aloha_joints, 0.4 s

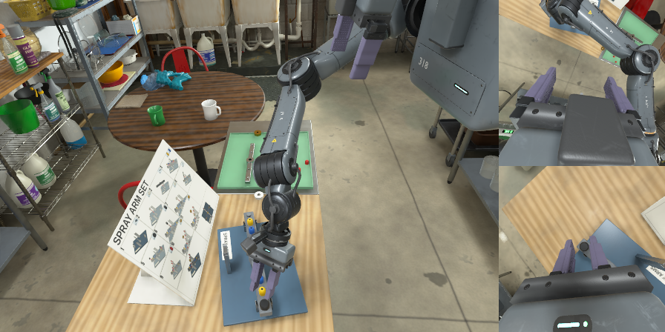R joints 64 -3 -96 64 -41 -25 -88, 516 180 991, 32 39 -86, 77 -64 -1, 30. L joints 150 25 -97 126 -62 43 -155, 306 25 1454, 15 -13 -98, 1 -99 13, 94. Torso joints 624. Base. Camera 538 587 1687, -4 -78 -63, -99 12 -8
[2.615, 0.436, -1.692, 2.207, -1.086, 0.752, -2.708, 1.00, 1.121, -0.050, -1.683, 1.123, -0.717, -0.439, -1.534, 0.32, 0.624, 0.000, 0.000, 0.000]

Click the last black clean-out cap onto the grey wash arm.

[2.615, 0.436, -1.692, 2.207, -1.086, 0.752, -2.707, 1.00, 1.180, 0.156, -1.604, 1.459, -0.867, -0.529, -1.374, 0.42, 0.624, 0.000, 0.000, 0.000]
